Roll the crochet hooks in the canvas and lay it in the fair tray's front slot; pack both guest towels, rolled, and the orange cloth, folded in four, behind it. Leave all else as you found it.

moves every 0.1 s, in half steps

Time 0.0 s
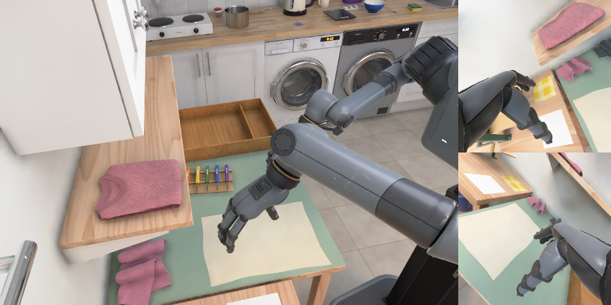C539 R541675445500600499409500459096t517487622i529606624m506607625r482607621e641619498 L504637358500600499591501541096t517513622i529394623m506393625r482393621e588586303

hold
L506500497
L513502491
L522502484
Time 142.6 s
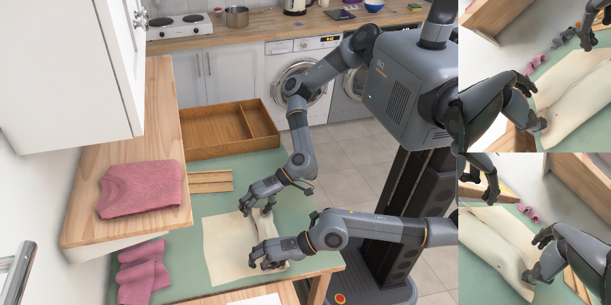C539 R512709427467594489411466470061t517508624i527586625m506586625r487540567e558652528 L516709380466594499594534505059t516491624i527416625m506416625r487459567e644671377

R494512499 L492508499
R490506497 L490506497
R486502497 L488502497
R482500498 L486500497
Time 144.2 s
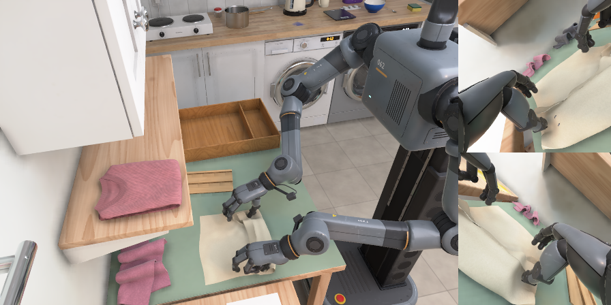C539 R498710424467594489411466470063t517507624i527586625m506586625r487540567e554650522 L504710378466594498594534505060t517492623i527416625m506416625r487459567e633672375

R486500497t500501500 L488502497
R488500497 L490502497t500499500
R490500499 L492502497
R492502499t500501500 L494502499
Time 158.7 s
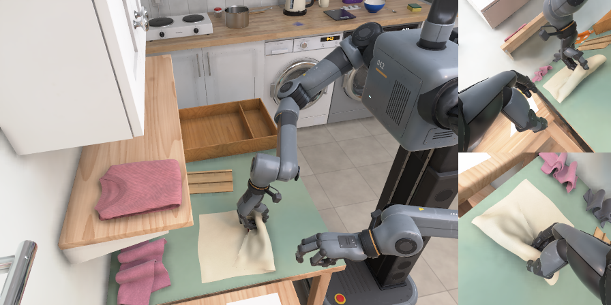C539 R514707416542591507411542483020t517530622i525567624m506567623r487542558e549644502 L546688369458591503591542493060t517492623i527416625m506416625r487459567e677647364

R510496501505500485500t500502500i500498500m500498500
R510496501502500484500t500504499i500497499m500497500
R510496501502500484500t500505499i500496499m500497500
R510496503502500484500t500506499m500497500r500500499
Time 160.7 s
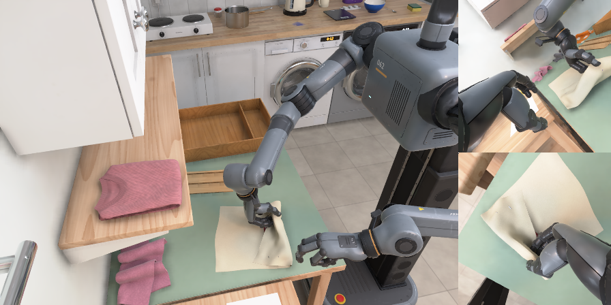C539 R526705417584552515449585491017t517530623i525564624m506564624r487541564e550640486 L546688369458591503591542493060t517492623i527416625m506416625r487459567e677647364

R504500502501500494500
R502500502r500500501
R500500500500498498500t500501500
R500500500t500498501i500501501m500501501r500500502
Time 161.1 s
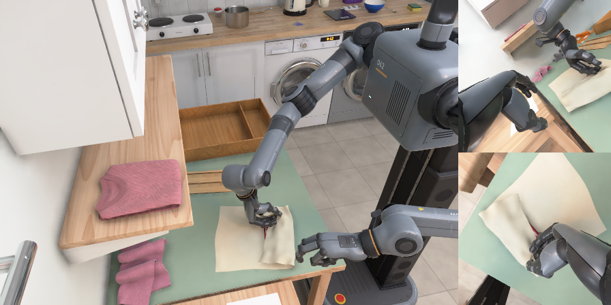C539 R526705418585550516451587490017t517530623i525564624m506564624r487541565e550639485 L546687369458591503591542493060t517492623i527416625m506416625r487459567e677647364

R500498500500500500500
Ri500501500m500501500
hold
hold
R496500500
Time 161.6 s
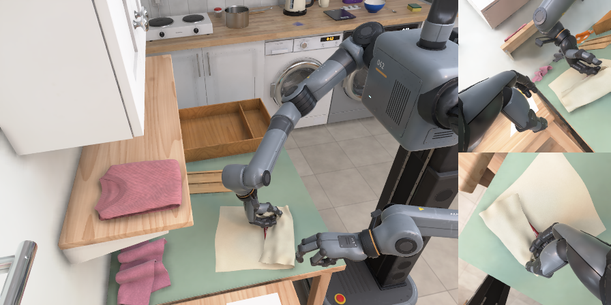C539 R526705418585550516451587490020t517528624i525565624m506565624r487541566e550639485 L546687369458591503591542493060t517492623i527416625m506416625r487459567e677647364

R492498499
R487498495
R481498496
R477496496
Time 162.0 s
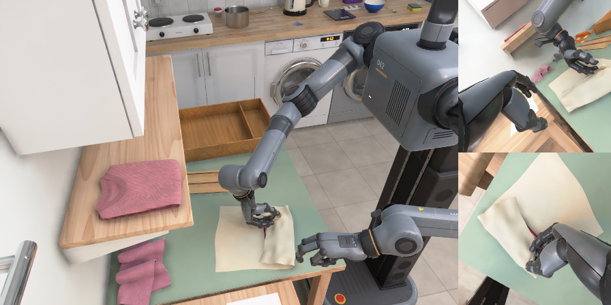C539 R524704417585550516451587491020t517528624i525565624m506565624r487541566e550637481 L546687369458591503591542493060t517492623i527416625m506416625r487459567e677647364

R476496497i500501500m500501500e500468462
R474494497499500506500e494472481
R474490499497498514500
R480486502496498519500t500499499i500501500m500501500
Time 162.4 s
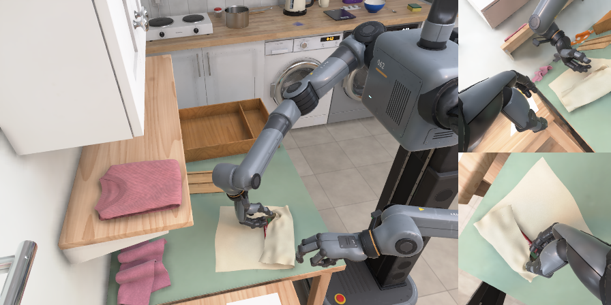C539 R518703416583554516447584489021t517528624i525566624m506566624r487541566e549632478 L546688369458591503591542493060t517492623i527416625m506416625r487459567e677647364

R484486506496498519500
R484486506496498517500t500498500i500502500m500502500
R486486503496498517500
R486486503496498519500t500497500i500502500m500502500
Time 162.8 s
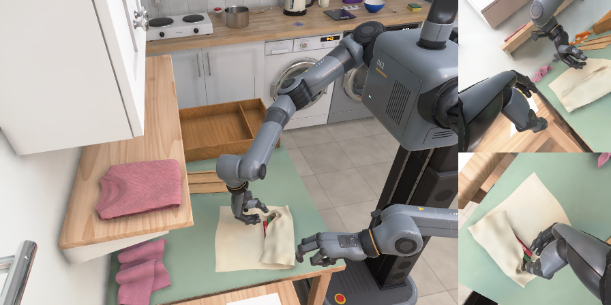C539 R514700417574565516436576486025t517526624i525568624m506568624r487541566e546634487 L546687369458591503591542493060t517492623i527416625m506416625r487459567e676647364

R484486504496498519500t500499500
R484486504496500517500t500498500i500502500m500502500
R486488505498500516500
R486490505496498519500t500498500
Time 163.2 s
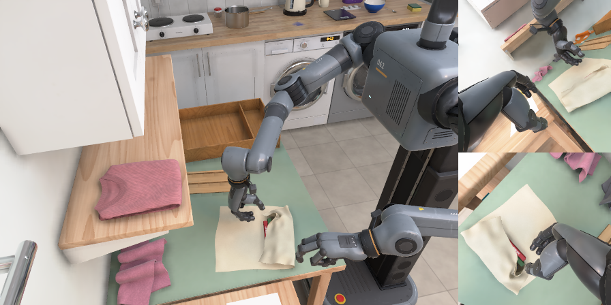C539 R511698418564575514427566484029t517524624i526570624m506570624r487541566e544634494 L546687369458591503591542493060t517492623i527416625m506416625r487459567e676647364

R486490505496496519500i500501500m500501500
R484490506496496517500i500501500m500501500
R486492505496496517500t500499500i500501500m500501500
R487494507496496517500t500499500i500501500m500501500
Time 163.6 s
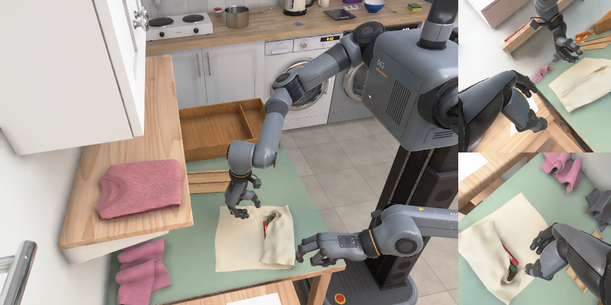C539 R507696419553584513419555479031t517523623i526571624m506571624r487541566e543635500 L546687369458591503591542493060t517492623i527416625m506416625r487459567e676647364

R485492508494496517500i500501500m500501500
R484492506494496519500t500499500i500501500m500501500
R487492507496498519500t500499500i500501500m500501500
R489494507496498517500t500498500i500501500m500501500e497496524
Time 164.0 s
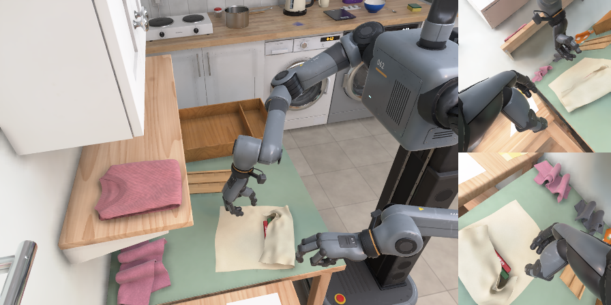C539 R504695421541591511413542475033t517522623i526572625m506572624r487541566e543635505 L546687369458591503591542493060t517492623i527416625m506416625r487459567e677647364

R487494507494496517500i500501500m500501500
R485492508496496517500i500501500
R487494507496496517500t500499500i500501500m500501500
R486494505496496517500
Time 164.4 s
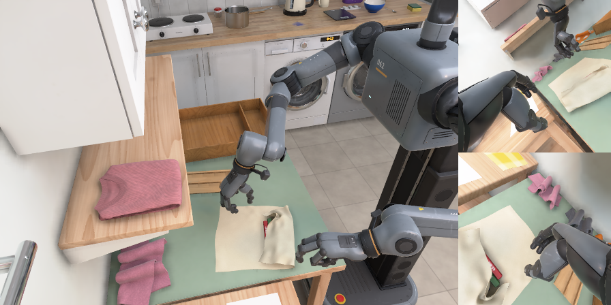C539 R500694422530595509409532472036t517521623i526573625m506573625r487541566e543635510 L546687369458591503591542493060t517492623i527416625m506416625r487459567e677647364

R488494505495498515500t500499500i500501500m500501500
R490494505495498513500
R494496503497498508500
R494498505499498506500
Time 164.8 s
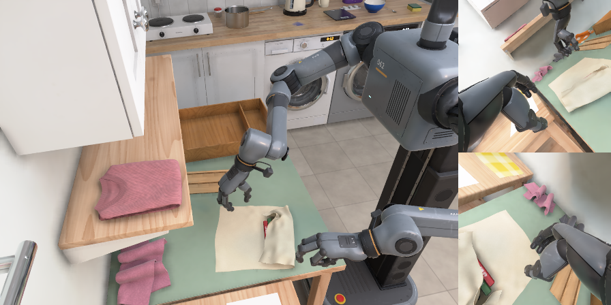C539 R498692423519598506407520469037t517520623i526574625m506574625r487541566e543635514 L546687369458591503591542493060t517492623i527416625m506416625r487459567e676647364

R494498503499500506500
R496500500498500504500
R500500500
hold
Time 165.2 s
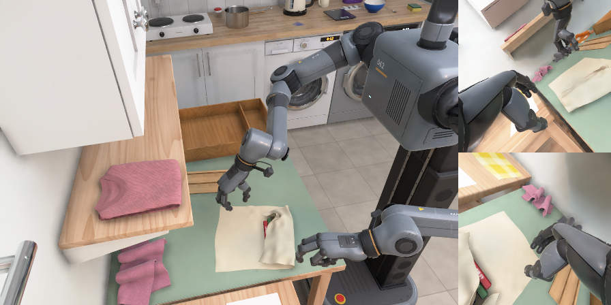C539 R497692423516599505407517468037t517520623i526574625m506574625r487541566e543635515 L546687369458591503591542493060t517492623i527416625m506416625r487459567e677647364

hold
R504500500
R508500499500502500500
R514502499502502498500
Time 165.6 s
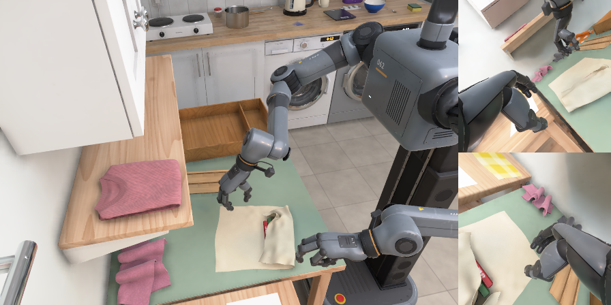C539 R498692423517598505407517469037t517520623i526574625m506574625r487541566e543636515 L546687369458591503591542493060t517492623i527416625m506416625r487459567e676647364

R520502498502504498500
R526502497500504498500
R530502499500504496500t500499500
R534504498502506496500
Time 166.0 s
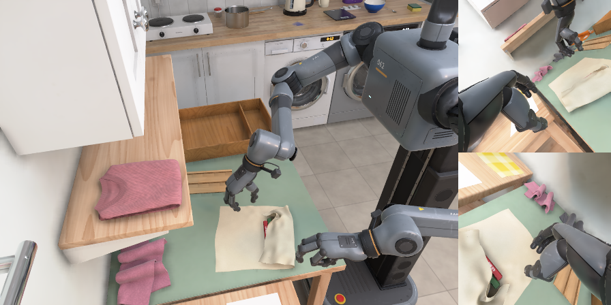C539 R504693423519598505406520472038t517519623i526574625m506574625r487541566e544637515 L546687369458591503591542493060t517492623i527416625m506416625r487459567e676647364

R538504498502508496500
R538504496502508496500e502506498
R540504496502506496500i500501500m500501500e502504498
R540506498502506496500
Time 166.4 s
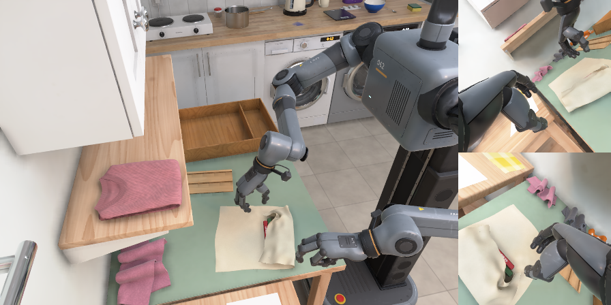C539 R513694422522597505405523477039t517519623i526574625m506574625r487541566e545639515 L546687369458591503591542493060t517492623i527416625m506416625r487459567e677647364

R540506498501508494500
R538508496501506494500
R538510496502504496500
R536516498
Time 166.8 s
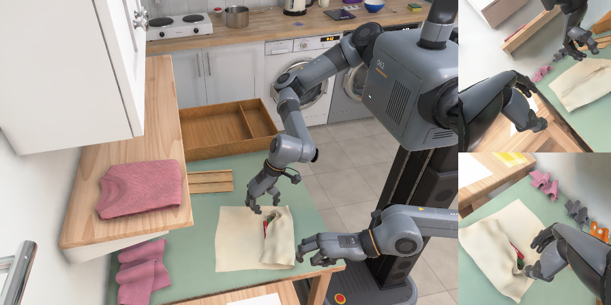C539 R521696421526597505405526482039t517519623i526575625m506575625r487541566e547642514 L546688369458591503591542493060t517492623i527416625m506416625r487459567e677647364

R534520500
R530524501
R528526501
R520526500
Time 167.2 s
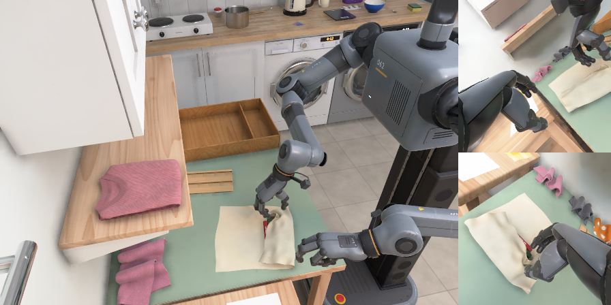C539 R528701421526597505405526482039t517519623i526575625m506575625r487541566e549645515 L546687369458591503591542493060t517492623i527416625m506416625r487459567e676647364

R512526501
R506524501
R502520500e500502498
R500516500
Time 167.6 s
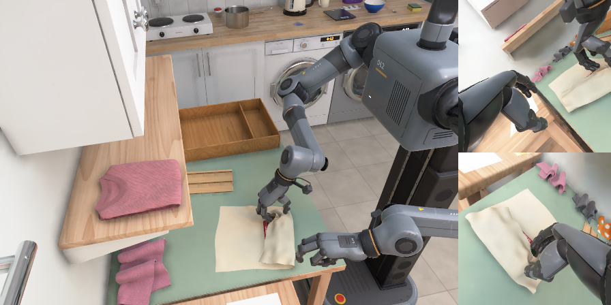C539 R529706421526596505405526482039t517519623i526575625m506575625r487541566e551647515 L546688369458591503591542493060t517492623i527416625m506416625r487459567e676647364

R498510500
R500506500
R500502500
hold
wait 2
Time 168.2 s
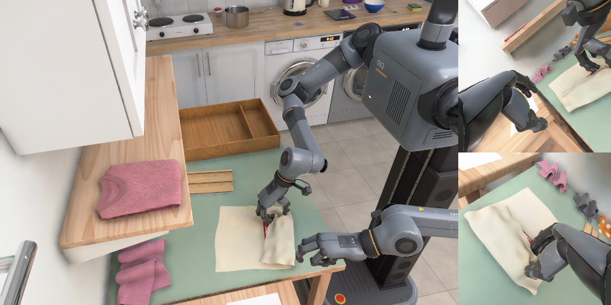C539 R529707421526596505405526482039t517519623i526575625m506575625r487541566e551647514 L546687369458591503591542493060t517492623i527416625m506416625r487459567e677647364

Rt500502500i500499500m500499500
Rt501508499i500496500m500496499r500500499
Rt500502500i500499500m500499500r500499500
Rt501508499i500496499m500496499r500500499
Rt501516496i499491498m500491498r500500497
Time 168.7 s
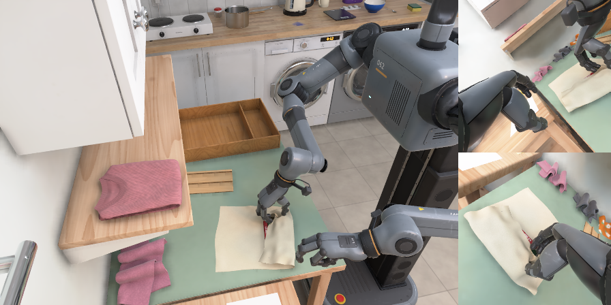C539 R529707421526596505405526482031t517524623i526572624m506572624r487540566e551647514 L546687369458591503591542493060t517492623i527416625m506416625r487459567e677647364

Rt502524493i499487497m500488496
Rt502520494i499489498m500489497r500500497
Rt501511497i499493499r500500497
Rt500506498i500495499m500495499
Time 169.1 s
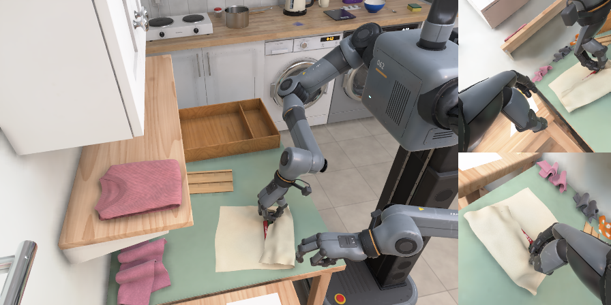C539 R529707421526596505405526482000t519547617i525559622m506559621r487541562e551647514 L546687369458591503591542493060t517492623i527416625m506416625r487459567e677647364

Rt500501500m500497500r500500497
Rt500503499i500495499m500496500
Rt500502501i500496500r500501497
Rt501507498i499493499m500495499
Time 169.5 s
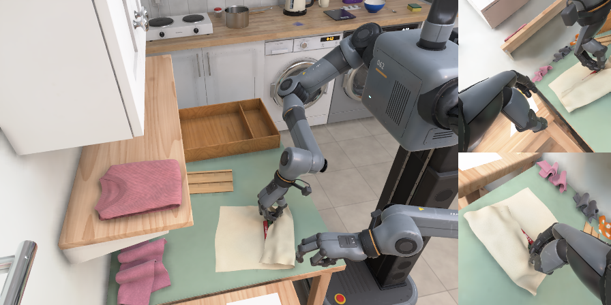C539 R529707421526596505405526482000t519547618i525558622m506556621r487541559e551647514 L546687369458591503591542493060t517492623i527416625m506416625r487459567e677647364

Rm500495499r500501498
Rt501510496i499491497m500493498r500501499
Rt501511496i499491497r500501499
Rm500494498
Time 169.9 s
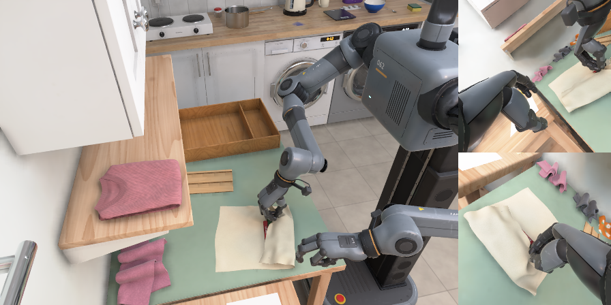C539 R529707421526596505405526482000t518549618i524557623m506551621r486542557e551647514 L546687369458591503591542493060t517492623i527416625m506416625r487459567e677647364

Rt502511496i499489497
Rt502511495m500496498
Rt502511495i499488496m500496499
Rt502512494i499487495m500496499
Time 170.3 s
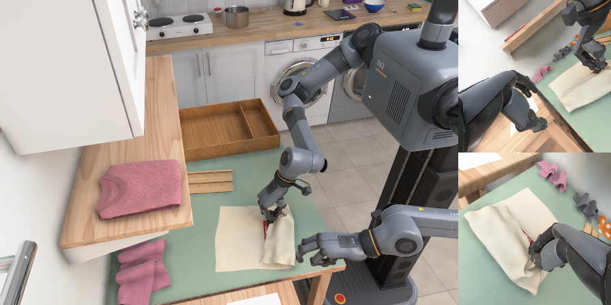C539 R529707421526596505405526482000t518549619i524557624m506549620r486543556e551647514 L546687369458591503591542493060t517492623i527416625m506416625r487459567e677647364

hold
hold
Ri499487495
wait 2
R500498500t502510495i499488495m500499499r500500501
R498496500t501501500i500494498m500504502r500499504
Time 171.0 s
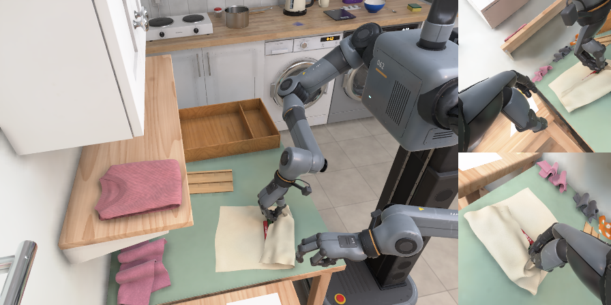C539 R529707421526596505405526482000t518549619i524557624m506547620r486543557e551647514 L546687369458591503591542493060t517492623i527416625m506416625r487459567e677647364

R496494498t499488504i500501500m500511504r500498508
R494492499t499486504i500502500m500511504r500500507
R494490501500502502500t498483503i501506500m500514503r500499506
R496492504500502504500t499493501i500503500m500504501
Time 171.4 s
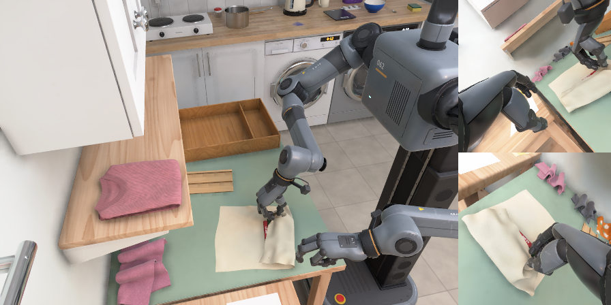C539 R527705421525597505405525482010t517534623i525561624m506561624r487541566e550646514 L546688369458591503591542493060t517492623i527416625m506416625r487459567e677647364

R499494508499502506500t500492500i501506500m500506500
R501494510499504506500t500497500i500502500m500502500
R503494510499504508500t500492500i501507500m500508500
R503494510499504508500t500497500i500503500m500503500
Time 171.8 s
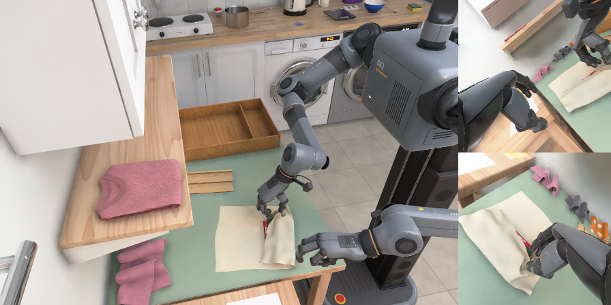C539 R528704423520598503403520485022t517527623i525566624m506567624r487540567e551647516 L546687369458591503591542493060t517492623i527416625m506416625r487459567e677647364

R501494510499504508500t500493500i501507500m500507500
R501494510499504508500t500497500i500503500m500502500
R501496510499504506500t500492500i501507500m500507500
R501496510499504506500t500497500i500502500m500502500
